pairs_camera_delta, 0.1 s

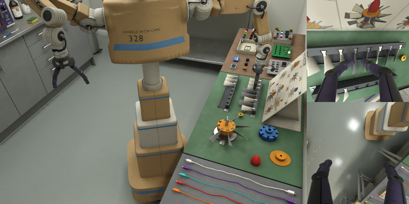R -377 -85 1162, 8 77 63, 99 -13 4, 126, tips 0 -74 146, 0 74 147. L 625 -97 1559, -2 89 46, -40 42 -82, 14, tips 0 15 146, 0 -15 146. Base. Camera 1809, -8 -77 -63

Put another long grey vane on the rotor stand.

R: position x=+0 y=+0 z=+0 | L: position x=+7 y=+13 z=+14 rotation rx=-0.1 ry=+1.2 rz=+0.4 grip=+1 index index_x=+0 index_y=+0 index_z=+0 | base forward=+0 left=+0 turn_left=+0.0
